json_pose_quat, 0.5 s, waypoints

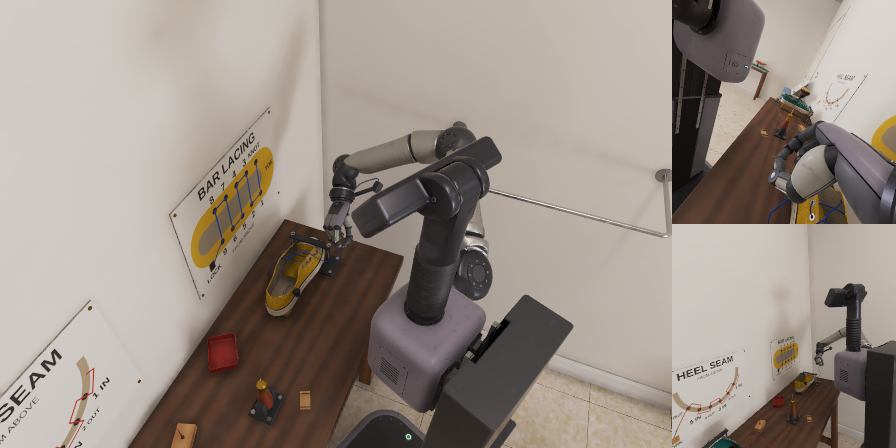R 368 -140 193, -48 14 -87, -16 96 24, 0, tips 15 33 91, 16 43 92, 6 38 52, -9 37 47. Base. Camera -161 426 1098, 48 -49 -73, -71 -71 0
{"arm": {"position": [0.368, -0.140, 0.193], "rotation": [0.238, 0.106, -0.960, -0.098], "gripper": 0.000, "thumb": [0.015, 0.033, 0.091], "index": [0.016, 0.043, 0.092], "middle": [0.006, 0.038, 0.052], "ring": [-0.009, 0.037, 0.047]}, "base": [0.000, 0.000, 0.000]}

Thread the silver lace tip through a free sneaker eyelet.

{"arm": {"position": [0.364, -0.142, 0.058], "rotation": [0.012, 0.257, -0.966, -0.004], "gripper": 0.001, "thumb": [0.016, 0.045, 0.082], "index": [0.018, 0.033, 0.086]}}
